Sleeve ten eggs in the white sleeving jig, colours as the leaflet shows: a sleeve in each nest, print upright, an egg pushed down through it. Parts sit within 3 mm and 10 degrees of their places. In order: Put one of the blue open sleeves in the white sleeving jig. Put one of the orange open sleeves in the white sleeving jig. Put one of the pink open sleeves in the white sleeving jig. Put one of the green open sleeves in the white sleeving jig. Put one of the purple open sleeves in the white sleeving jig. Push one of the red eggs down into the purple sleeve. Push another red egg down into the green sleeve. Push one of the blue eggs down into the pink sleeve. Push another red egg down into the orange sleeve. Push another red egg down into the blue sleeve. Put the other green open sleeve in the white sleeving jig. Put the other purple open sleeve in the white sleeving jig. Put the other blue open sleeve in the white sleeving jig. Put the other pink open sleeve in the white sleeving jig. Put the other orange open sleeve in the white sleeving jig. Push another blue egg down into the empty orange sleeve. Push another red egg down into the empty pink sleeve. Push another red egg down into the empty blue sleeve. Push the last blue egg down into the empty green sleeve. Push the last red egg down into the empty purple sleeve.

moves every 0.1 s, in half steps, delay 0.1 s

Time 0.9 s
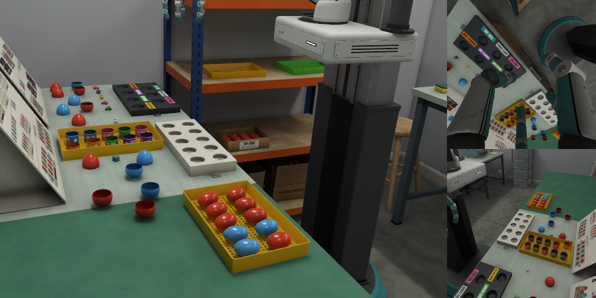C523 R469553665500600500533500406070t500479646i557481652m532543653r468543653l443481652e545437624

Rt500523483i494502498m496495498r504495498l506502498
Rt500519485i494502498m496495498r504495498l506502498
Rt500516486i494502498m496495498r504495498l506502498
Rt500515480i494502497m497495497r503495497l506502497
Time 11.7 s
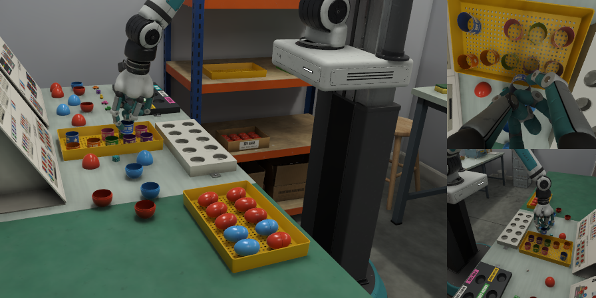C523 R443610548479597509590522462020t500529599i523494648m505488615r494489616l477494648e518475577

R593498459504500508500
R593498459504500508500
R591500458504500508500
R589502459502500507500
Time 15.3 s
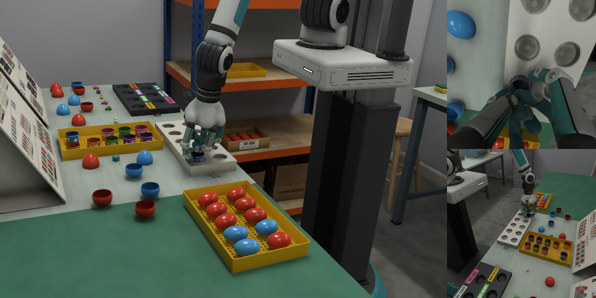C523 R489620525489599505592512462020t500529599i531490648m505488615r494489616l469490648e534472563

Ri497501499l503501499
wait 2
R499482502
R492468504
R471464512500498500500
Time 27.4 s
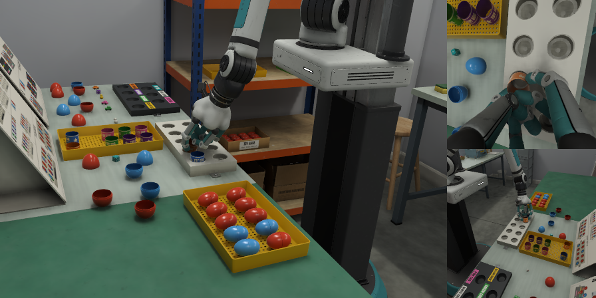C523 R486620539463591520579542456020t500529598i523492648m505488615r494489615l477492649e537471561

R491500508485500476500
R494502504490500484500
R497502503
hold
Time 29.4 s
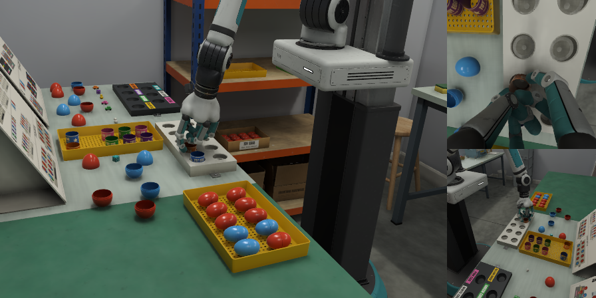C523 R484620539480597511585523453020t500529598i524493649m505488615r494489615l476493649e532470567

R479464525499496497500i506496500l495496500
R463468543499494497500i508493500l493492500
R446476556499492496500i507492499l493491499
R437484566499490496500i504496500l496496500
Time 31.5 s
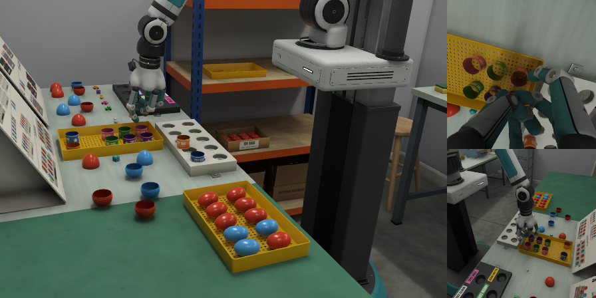C523 R447614577488599504595513471020t500529598i529490647m505488615r494489615l471490647e516472592

R545478460500508500500
R555478448500510500500
R564480439500512500500
R570484434500512500500
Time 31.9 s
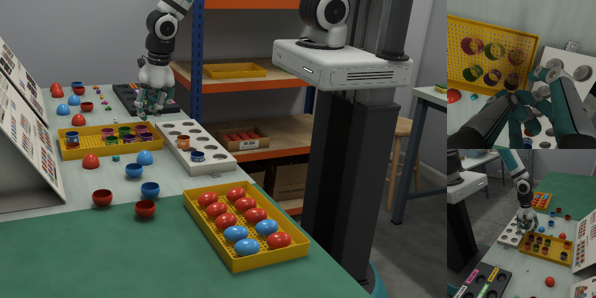C523 R455609568488599504593512466020t500529598i529490647m505488615r494489615l471490647e523467588

R571484431501514498500
R568488434501514498500
R563492441498512499500
R554500450498508499500
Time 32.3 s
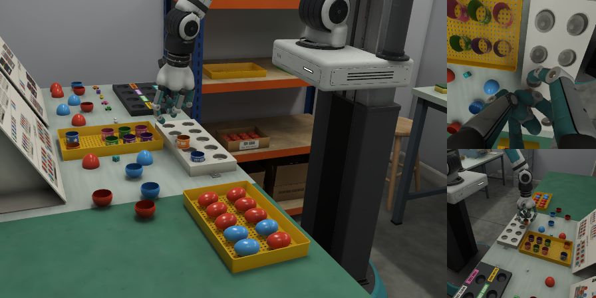C523 R470606553489599506589513457020t500529598i529490647m505488615r494489615l471490647e531464582

R540508460498506499500
R527512475
hold
hold
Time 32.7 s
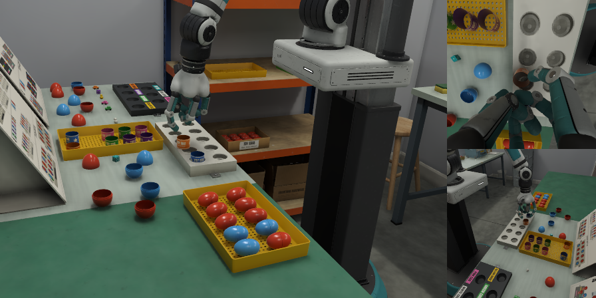C523 R479608544489599506587513452020t500529598i529490647m505488615r494489615l471490647e535463577

hold
R501498503500500500500
R501498503500502500500
R502502501500508500500
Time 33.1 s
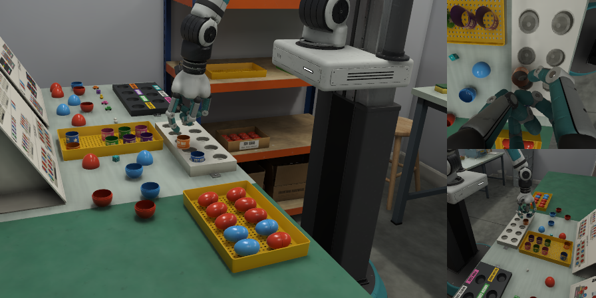C523 R480608544489599506587512452020t500529599i529490647m505488615r494489615l471490647e535464577

R500506500500514500500
R500512500500518500500
R499516502500518500500
R499522502
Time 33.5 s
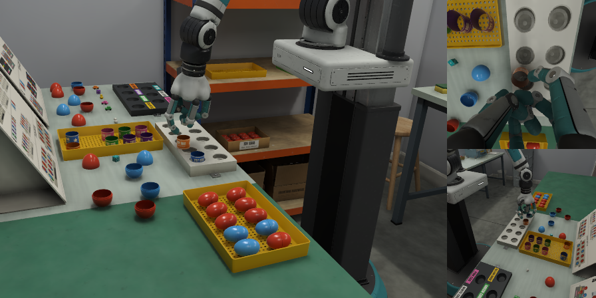C523 R480610544490599507582512444020t500529598i529490647m505488615r494489615l471490647e533465576

R499526502498504499500
R501526503
R501522503
R501516503
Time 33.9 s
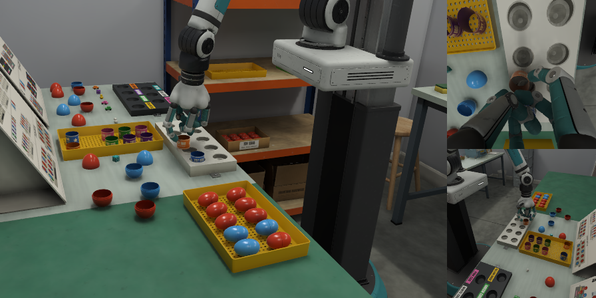C523 R479615544491599507579512440020t500529598i529490647m505488615r494489615l471490647e530468573

R502508501
R502502501
hold
hold
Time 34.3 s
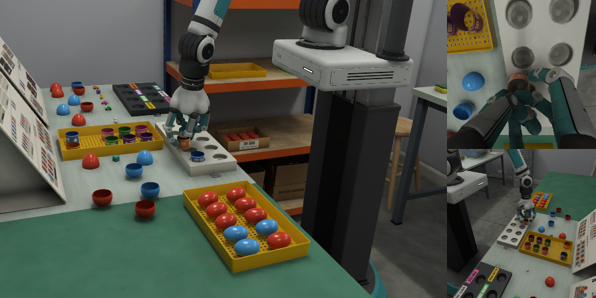C523 R480618543491599507579512440020t500529598i529490647m505488615r494489615l471490647e529469572

hold
Ri491504500l509504500
hold
Ri491503500l509503500
Ri493502499l507502499
Ri489502497l511502497
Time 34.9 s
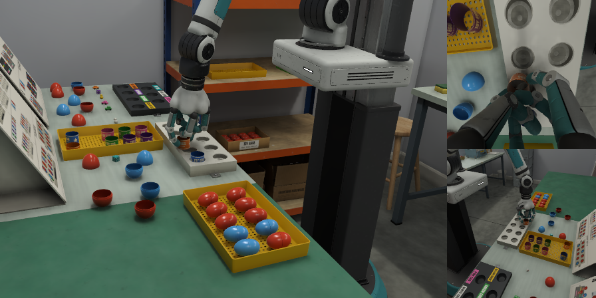C523 R480618543491599507579512440020t500529598i524493648m505488615r494489615l476493648e529469572

Ri485503494l515503494
Ri482503492l518503492
Ri481502491l518503491
Ri481500491l519502491
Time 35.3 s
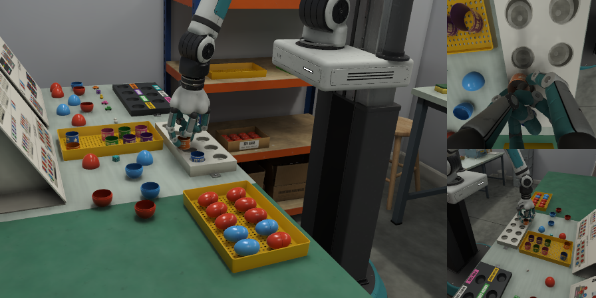C523 R480618543491599507579512440020t500529598i523494649m505488615r494489615l477494649e529469572

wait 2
R501482503
R502466501502500501500
R510464495508500509500
R519476487515500519500
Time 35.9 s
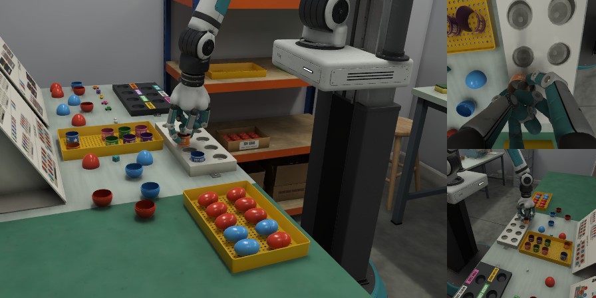C523 R480614543490599507579512440020t500529598i523494648m505488615r494489615l477494648e531467573

R525490481517500525500
R525502481517500525500
R517516487513500517500
R508526494507500511500
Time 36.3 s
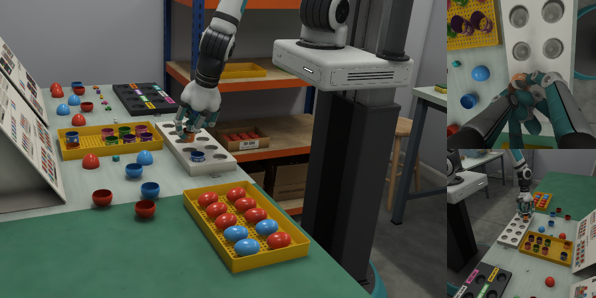C523 R484612540475595519576532443020t500529598i523494648m505488615r494489615l477494648e537466568

R503518499
hold
hold
hold
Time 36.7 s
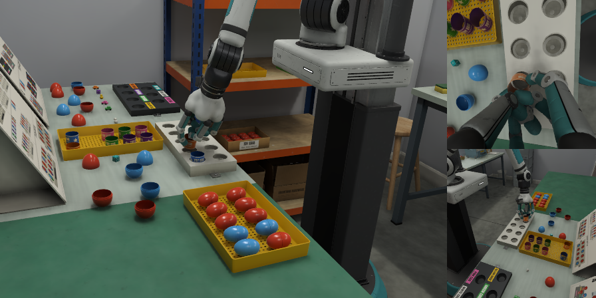C523 R485616539470593522574537444020t500529599i523494648m505488615r494489615l477494648e537469564

R502508501
R504518501
R506516500
R507506498
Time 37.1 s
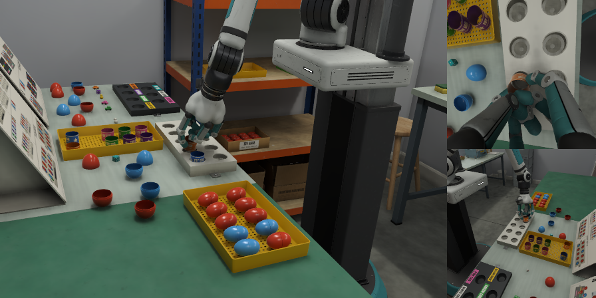C523 R485618539471593522574537444020t500529598i523494648m505488615r494489615l477494648e536470563

R504500499
R501502503497500495500
R498502506490500484500
R493500508483500475500
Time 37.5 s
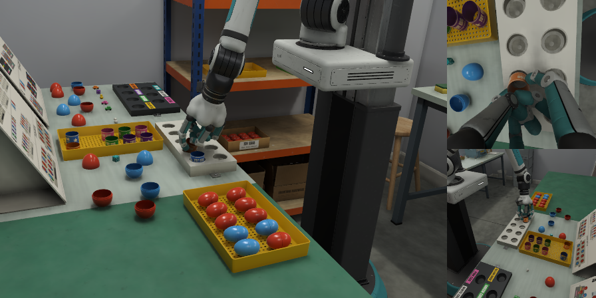C523 R486619538472594521575535444020t500529598i523492648m505488615r494489615l477494648e536471562

R491500510479500474500
R491500510482500477500
R494502506489500488500
R499504504495500496500
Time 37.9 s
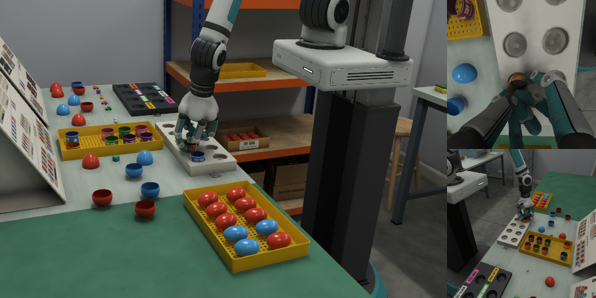C523 R484620539489599509579515441020t500529598i523492648m505488615r494489615l477494649e531470568

hold
Ri495502498l505500498
Ri492503496l508500496
Ri490504494l511500494
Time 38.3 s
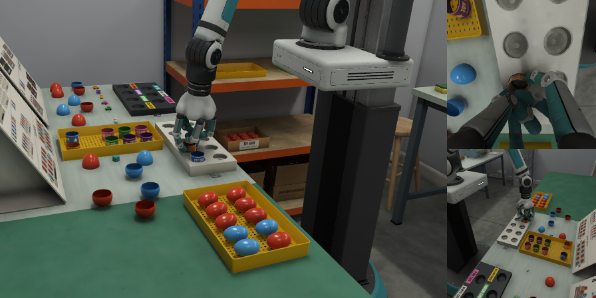C523 R484620539490599507579512440020t500529598i523492649m505488615r494489615l477493648e530470569

R501500503i498501497l503499497
Ri502498498l500498498
Ri505494500l496497499
Ri507492501l493498501
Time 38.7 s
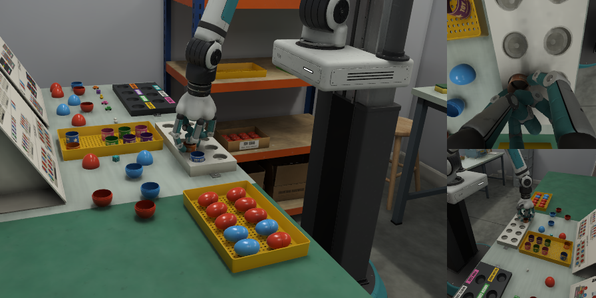C523 R484620539490599507579512440020t500529598i525494647m505488615r494489615l476492647e530471569

Ri507493503l492499503
Ri502499501l497500501
Ri499503500l500501500
Ri496507498l503501499
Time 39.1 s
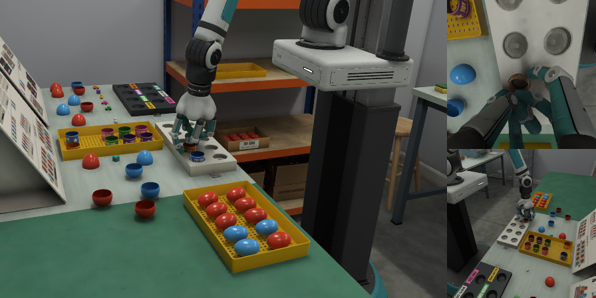C523 R484620539490599507579512440020t500529598i531487649m505488615r494489615l470490648e530470569

Ri496506498l502501499
hold
Ri500499500
Rl499499500
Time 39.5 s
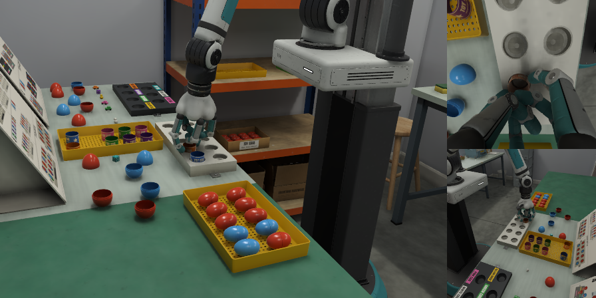C523 R484620539490599507579512440020t500529598i527494647m505488615r494489615l472491647e530471569

Ri502497500
Ri504498500
hold
hold
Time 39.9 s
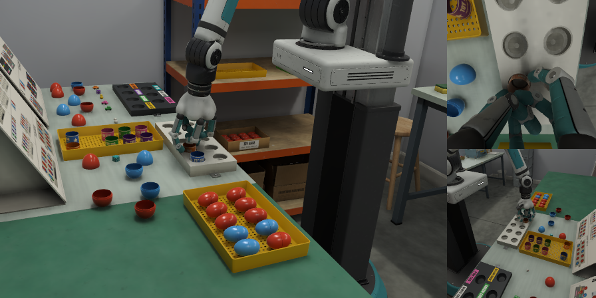C523 R484620539490599507579512440020t500529598i529491647m505488615r494489615l471491647e530471569

hold
hold
hold
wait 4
R499482504
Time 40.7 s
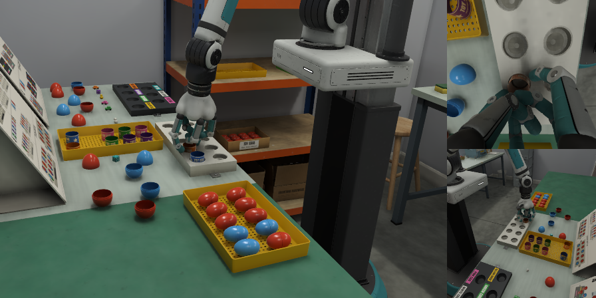C523 R484620539490599507579512440020t500529598i531490647m505488615r494489615l471491647e530471569

R495466509500498500500
R482462524500494500500
R464466541500490500500
R446474556500486500500
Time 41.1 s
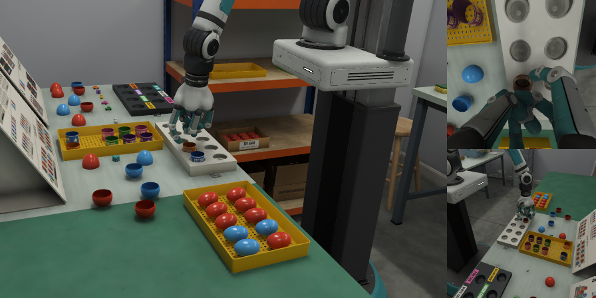C523 R481614543490599507581512443020t500529598i531490647m505488615r494489615l471491647e531467572

R437482566500484500500
R432490573500482500500
R432492575500480500500
R432494573500478500500
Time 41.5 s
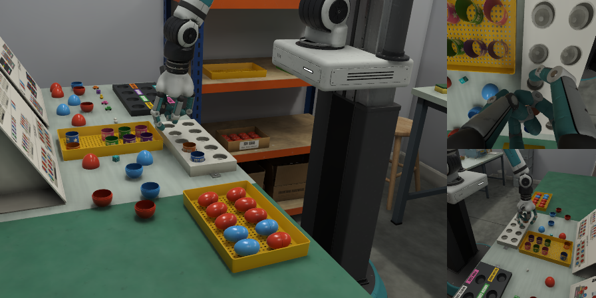C523 R467611557490599505588511454020t500529598i531490647m505488615r494489615l471491647e527466581

R433498571500480500500
R436502568501482503500
R444506562501486503500
R457510549499490502500
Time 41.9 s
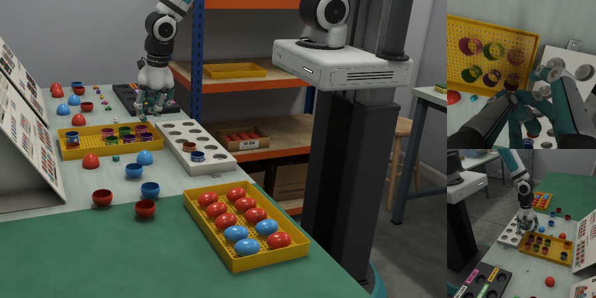C523 R452611571489599504594511467020t500529598i531490647m505488615r494489615l471490647e520469589

R470514534500492500500
R484510518
hold
R501498503
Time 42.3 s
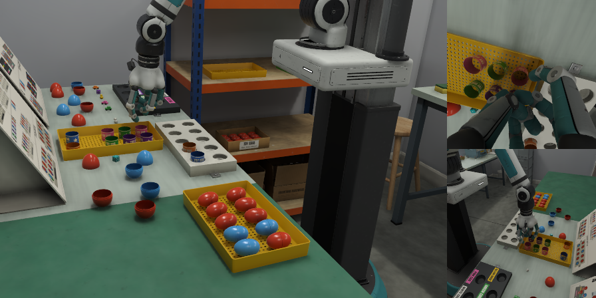C523 R446614577489599503595511471020t500529598i531490647m505488615r494489615l471490647e516472592

hold
R501500503
R500510500499500502500
R501522498
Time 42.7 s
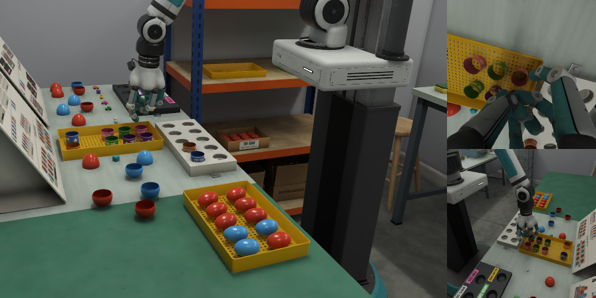C523 R446614578489599503595512471020t500529598i531490647m505488615r494489615l471490647e515472592

R500530500
R502532501
R501528503
R501524503
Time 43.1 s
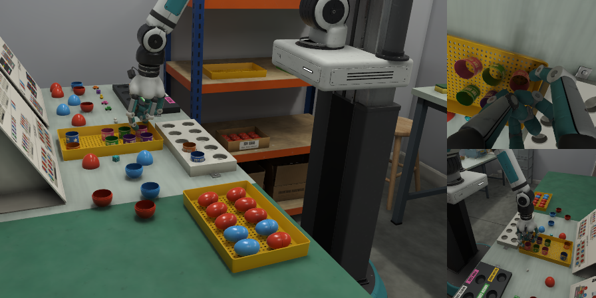C523 R446621577488599503595512471020t500529598i531490647m505488615r494489615l471490647e512476591

R501516503
R502508501
R502502501
hold
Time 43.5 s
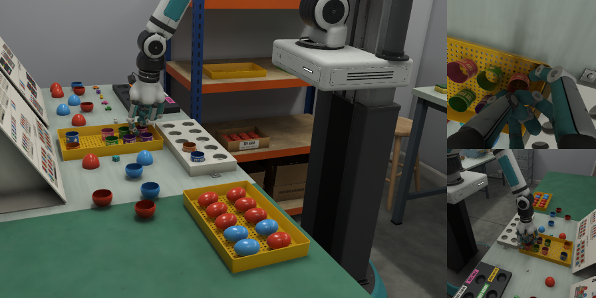C523 R446624577488599503595512471020t500529598i531490647m505488615r494489615l471490647e510478590

hold
Ri491502501l510503500
hold
Ri490503500l509503499
Ri491503498l506502499
Ri486504496l508502497
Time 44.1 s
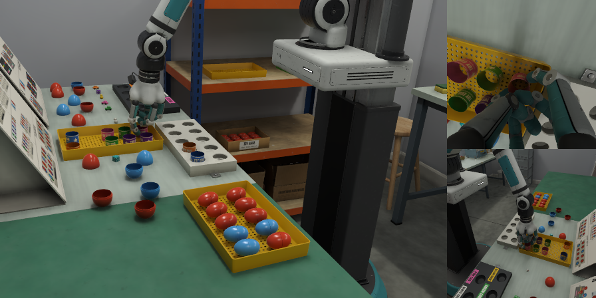C523 R446624577488599503595512471020t500529598i526492649m505488615r494489615l477493648e510478590

Rl512503495
Rl516503493
Rl518502491
Ri488502495l519500491
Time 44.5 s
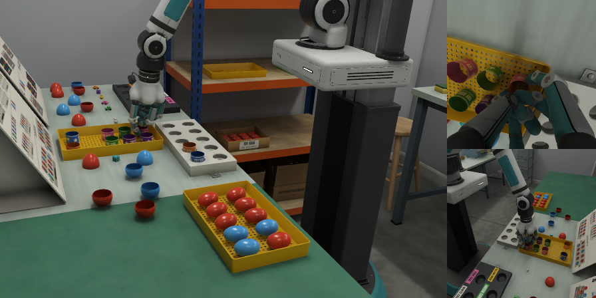C523 R446624577488599503595512471020t500529598i524494649m505488615r494489615l476495648e510478590

Rl520498491
hold
hold
R501482503
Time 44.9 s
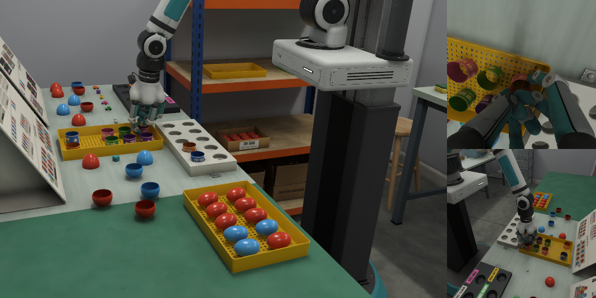C523 R446624577488599503595512471020t500529598i526495650m505488615r494489615l480492647e510478590

R504462501
R508444496501502503500
R518436489503506505500
R538448474506512508500
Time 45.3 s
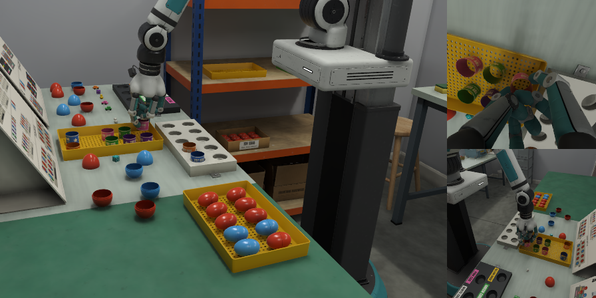C523 R447617577488599504595513471020t500529598i527496650m505488615r494489615l481490647e514474591

R554468463508516509500
R558482458507518511500
R555490459507518511500
R554496463505518510500
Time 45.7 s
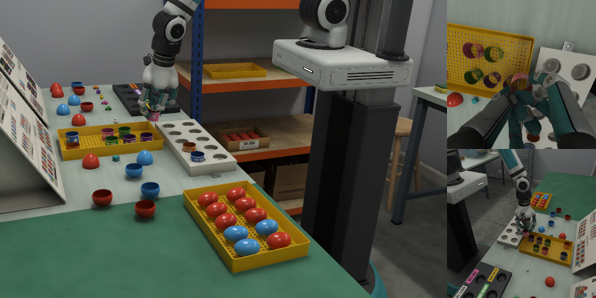C523 R457609569481598510590521462020t500529599i527496650m505488615r494489615l481490647e525466587

R554498463505518512500
R557498462505518512500
R557500460505518512500
R552508462505516510500
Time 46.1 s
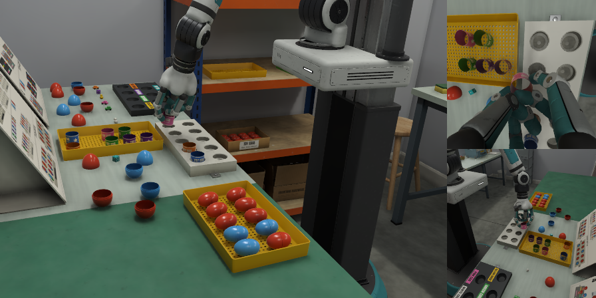C523 R468609561475595517582531451020t500529598i527496650m505488615r494489615l481490647e532464580

R545516471504512508500
R531524483501508504500
R515526492501504503500
R507516498499502502500
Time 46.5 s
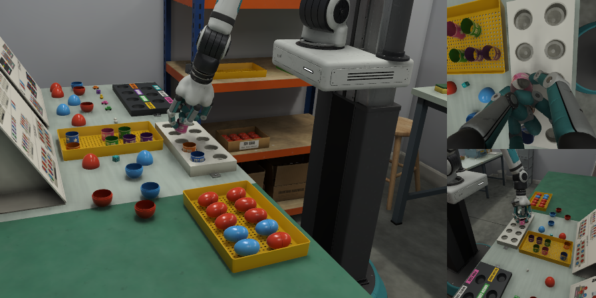C523 R478612554470593522575537445020t500529598i527496650m505488615r494489615l481490647e535465573

R502504501
hold
hold
R498502499499500496500
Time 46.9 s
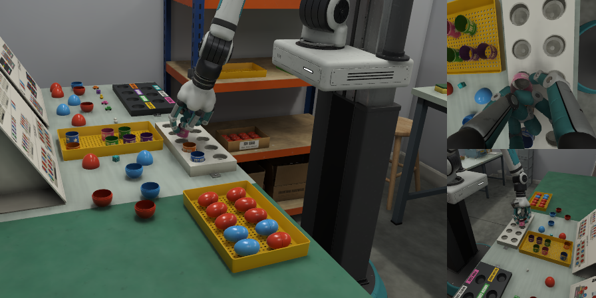C523 R478614553470593523574538444020t500529598i527496650m505488615r494489615l481490647e534467572

R497508497500500494500
R498510499
R502510501
R504508499
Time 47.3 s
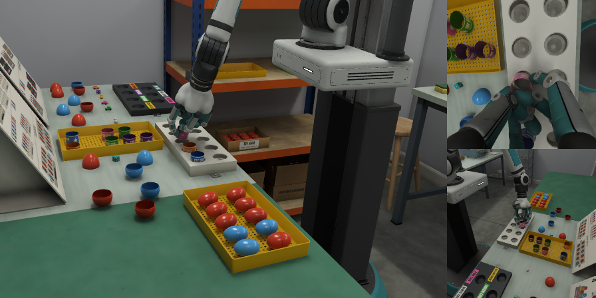C523 R478616553473593523575536444020t500529598i527496650m505488615r494489615l481490647e532468571

R507504498
R504502499499500497500
R501502503497500495500
R496502507490500486500
